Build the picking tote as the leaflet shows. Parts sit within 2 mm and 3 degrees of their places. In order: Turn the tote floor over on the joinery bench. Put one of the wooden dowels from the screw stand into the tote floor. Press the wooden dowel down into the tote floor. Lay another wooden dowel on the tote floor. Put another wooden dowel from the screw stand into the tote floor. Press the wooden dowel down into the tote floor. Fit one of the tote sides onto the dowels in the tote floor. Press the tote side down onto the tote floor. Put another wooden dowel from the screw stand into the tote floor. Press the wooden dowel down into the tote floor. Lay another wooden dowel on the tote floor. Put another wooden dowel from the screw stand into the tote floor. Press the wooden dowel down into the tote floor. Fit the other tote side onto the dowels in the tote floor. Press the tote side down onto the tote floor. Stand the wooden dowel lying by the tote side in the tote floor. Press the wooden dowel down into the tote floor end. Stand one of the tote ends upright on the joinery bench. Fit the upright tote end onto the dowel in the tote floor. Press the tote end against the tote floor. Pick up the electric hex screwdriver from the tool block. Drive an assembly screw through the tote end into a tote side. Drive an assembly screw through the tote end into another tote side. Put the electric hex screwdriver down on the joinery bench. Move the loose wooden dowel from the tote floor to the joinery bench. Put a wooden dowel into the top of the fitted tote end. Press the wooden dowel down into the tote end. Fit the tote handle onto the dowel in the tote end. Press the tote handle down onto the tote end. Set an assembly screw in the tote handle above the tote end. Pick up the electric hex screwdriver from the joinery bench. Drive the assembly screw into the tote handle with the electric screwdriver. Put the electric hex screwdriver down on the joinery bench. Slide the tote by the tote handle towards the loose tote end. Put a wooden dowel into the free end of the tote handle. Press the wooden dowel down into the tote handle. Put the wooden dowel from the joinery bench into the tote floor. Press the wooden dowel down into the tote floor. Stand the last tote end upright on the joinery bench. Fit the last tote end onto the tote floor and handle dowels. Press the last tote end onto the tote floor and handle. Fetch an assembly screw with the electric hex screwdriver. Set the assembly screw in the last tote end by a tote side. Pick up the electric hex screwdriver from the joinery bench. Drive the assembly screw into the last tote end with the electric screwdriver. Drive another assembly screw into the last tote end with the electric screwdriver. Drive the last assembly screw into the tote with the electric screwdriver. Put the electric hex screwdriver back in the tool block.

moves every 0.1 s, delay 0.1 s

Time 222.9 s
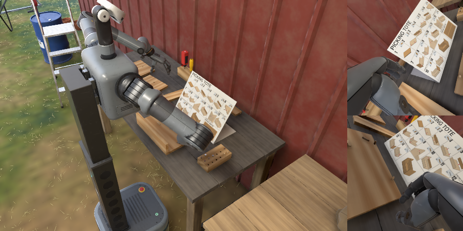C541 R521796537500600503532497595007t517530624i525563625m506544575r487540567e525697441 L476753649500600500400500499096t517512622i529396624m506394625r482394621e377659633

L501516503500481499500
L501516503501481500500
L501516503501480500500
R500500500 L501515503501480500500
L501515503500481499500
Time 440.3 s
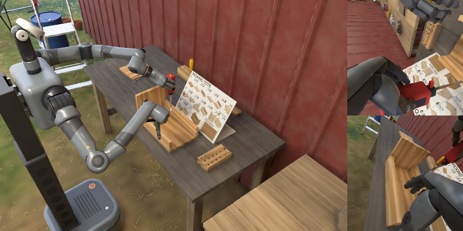C541 R479764522500600500493500600096t517487622i529607623m506607624r482607621e419734440 L491731580553565555431495572033t517478623i526430625m506427624r485428621e373695614

Lr499507499
Lr499507499
Lr499508498
Lr499508498
Lr499508498
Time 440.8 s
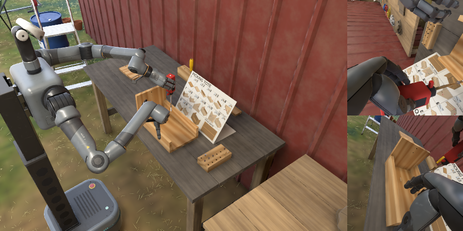C541 R479764522500600500493500600096t517487622i529607623m506607624r482607621e419734440 L491731580553565555431495572033t518478623i526430625m506427624r485428621e373695614

Lr499508498
Lt506449474r499508498
Lr499508498
R499501501500501500500t499508502i499492502m500497500r500497500 L500497499500500499500r499508498
R498506509499508498500t499514502i499486502m500491500r501491500 L506488497501497494500r499508498
R497511517498515496500t500516501i498484501m500488500r501489500 L512479495502495489500r499508498
R497513519498518495500t500512500i499488500m500488500r501490499 L511478496502495489500r499508498
R497514520498518495500t500510500i499489500m500488500r501489500 L506481501501496490500r499508498
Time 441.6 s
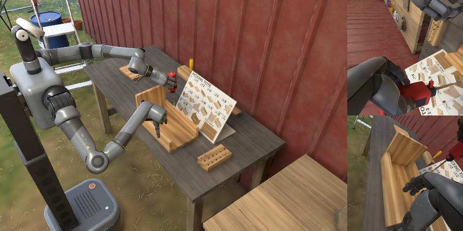C541 R478767526502600498505502600079t517500624i528593625m506599624r483599621e418735441 L494726579556559558428500569033t517478623i526430625m506427624r485429621e375694612

R496514521498518495500t500511500i499488500m500488500r501489500 L500481508500499491500r499508498
R496514522498519494500t500506500i499494500m500488500r501488500 L496479515499501491500r499508498e488506516
R496514522498519494500t500504500i500495500m500490500r501489500 L491477523498502491500r499508498e481516522
R496514522499518495500t500502500m500495500r500495500 L486476529497504491500r499508498e476522525
R497514521499518495500t500502500m500497500r500496500 L481473536497506490500r499508498e469526528
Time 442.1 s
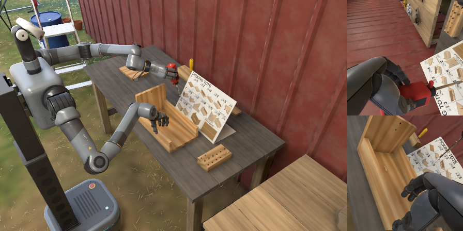C541 R477775537510599491540504592051t517513624i526579625m506580625r484581621e414742446 L494715584564550558428514568033t518478623i526430625m506427624r485429621e370697618

R497513520498518495500t500503500i500499500 L478471541496507489500r499508498
R497514521497518495500t500508499i500494499m500497499 L478474541496507490500r499508498
R497514521498519495500t500501500i500499500m500499500 L479476538496507492500r499508498
R497514521498519494500t500499500i500501500 L480478535496507493500r499508498e468483524
R498513519498517495500t500498500 L481477534496507492500r499508498e469486520
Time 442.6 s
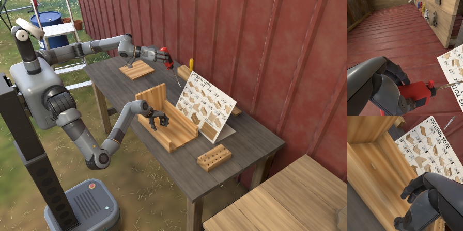C541 R476783548514598484569502572040t517519623i526574624m506576624r485577621e412752460 L483701605579541546440530574033t518478623i526430625m506427624r485429621e352702633

R498508511499510497500m500501500 L482477534496507492500r499508498e474504512
R499502503 L484480534496505493500r499508498e482525503
L486484529496504494500r499508498e488531498
L488488522496503495500r499508498e491525497
L489490520496501495500r499508498e492519497
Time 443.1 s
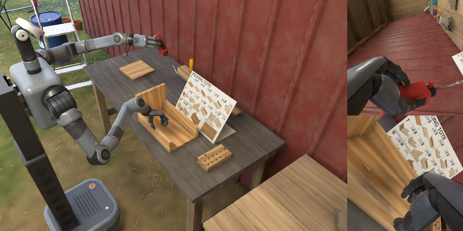C541 R475786554515597480580500560044t517517623i526577625m506577624r485577621e410755468 L474690622588533534454543578033t518478623i526430625m506427624r485429621e339707638

L488492519496500496500r499508498
R499500500 L487496517495499497500t505449474r499507498
L487497516494498497500r499507498
L487499515494497497500r499507498
L488500514494496498500r499508499
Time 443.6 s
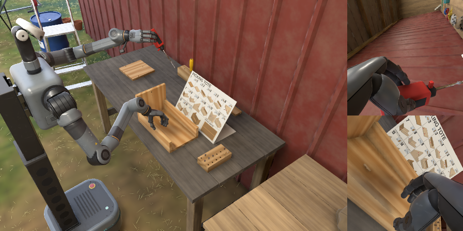C541 R475786553515597480580500560044t517517623i526577625m506577624r485577621e410755468 L467687632590530531457553574033t517478623i526430625m506427624r485428621e334715637

L488503513493495499500r499507499
L487505512492494499500r499508498
L487508510491493499500r499509498
L487509509490491500500r499508498
L488510507490491501500t507449474r499508498
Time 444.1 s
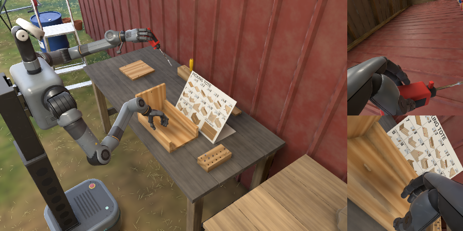C541 R475786553515597480580500561044t517517623i526577625m506577624r485577621e410755468 L461690639588533535452563560033t517478623i526430625m506427624r485428621e325716639

L488511506490491501500r499508498
L487515507488489502500r499508498
L486517509487486502500r499508498
L487519508488486503500r499508498
L488520506489487504500r499508498
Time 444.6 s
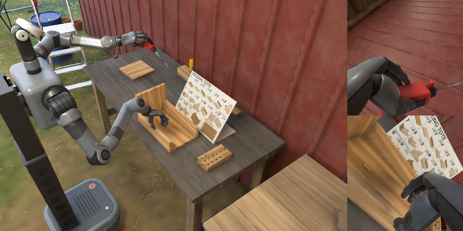C541 R475786553515597480580500560044t517517623i526577625m506577624r485577621e410755468 L454698643578544544440573534033t517478623i526430625m506427624r485428621e314690646

L489519504489488503500r499507498
L490517503490488503500r499507499
L491516502491489503500r499507499
L492516502491489503500r499507499
L491517502490489503500r499508498
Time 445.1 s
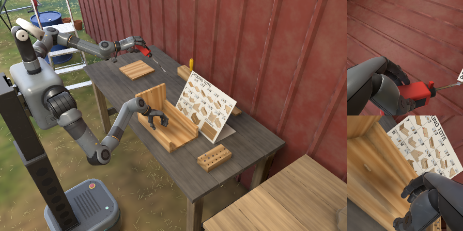C541 R475786553515597480580500561044t517517623i526577625m506577624r485577621e410755468 L447709646564558550431573504033t517478623i526430625m506427624r485428621e313686646

L491515502490489503500r499508498e504499499
L491515503490489503500r499508498e504499500
L491515503490489502500r499508498e504500500
Re499499500 L491516502490489502500r499508498e504502500
L491517503490489503500r499508498
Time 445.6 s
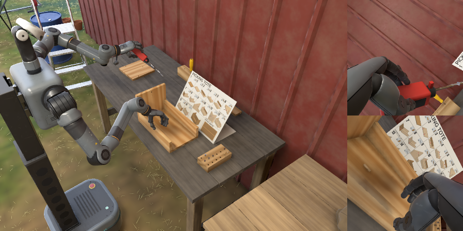C541 R475786553515597480580500561044t517517623i526577625m506577624r485577621e410755468 L442720648549572548430566472033t517478623i526430625m506427624r485428621e316687646

L491516504490489503500r499507499
L491515503490489503500r499507499
L491515503491489503500r499508498
L491515503491489503500r499508498
L491515504490489503500r499508498
